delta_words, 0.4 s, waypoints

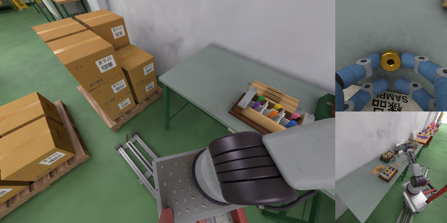R 875 503 134, 6 99 11, -89 0 46, 21, tips 19 -19 146, 18 19 146, -18 12 143, -18 -12 143. Base. Camera 519, 0 83 56, 100 0 0

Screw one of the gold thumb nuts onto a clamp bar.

R up 4 close 16t500517494i500477490m500484494r500516494
